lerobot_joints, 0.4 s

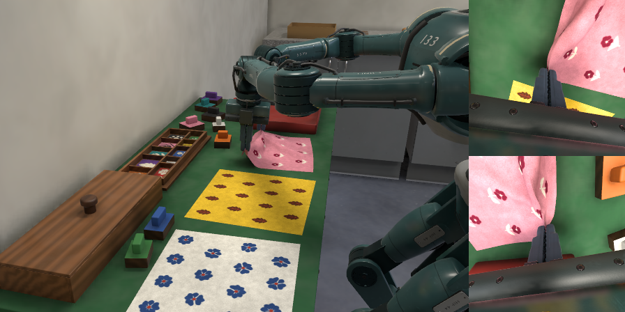R joints 78 45 -83 93 -101 86 -52, 507 -223 45, 6 1 -100, 98 17 6, 2. L joints 85 2 -92 67 83 -85 -19, 515 -42 49, 5 0 -100, -99 -10 -5, 2. Torso joints 312. Base. Camera 279 1020 490, 22 -89 -40, -97 -24 0
{"right_j1.pos": 78.0, "right_j2.pos": 45.0, "right_j3.pos": -82.9, "right_j4.pos": 93.1, "right_j5.pos": -100.6, "right_j6.pos": 86.3, "right_j7.pos": -52.0, "right_grip.pos": 2, "left_j1.pos": 84.8, "left_j2.pos": 2.0, "left_j3.pos": -91.7, "left_j4.pos": 66.7, "left_j5.pos": 83.3, "left_j6.pos": -85.0, "left_j7.pos": -19.0, "left_grip.pos": 2, "t1.pos": 312.0, "forward.pos": 0.0, "left.pos": 0.0, "turn_left.pos": 0.0}

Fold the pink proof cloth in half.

{"right_j1.pos": 79.5, "right_j2.pos": 49.9, "right_j3.pos": -83.1, "right_j4.pos": 101.4, "right_j5.pos": -101.5, "right_j6.pos": 84.8, "right_j7.pos": -45.6, "right_grip.pos": 0, "left_j1.pos": 86.9, "left_j2.pos": 5.0, "left_j3.pos": -92.0, "left_j4.pos": 77.4, "left_j5.pos": 80.9, "left_j6.pos": -85.7, "left_j7.pos": -11.1, "left_grip.pos": 5, "t1.pos": 312.3, "forward.pos": 0.0, "left.pos": 0.0, "turn_left.pos": 0.0}
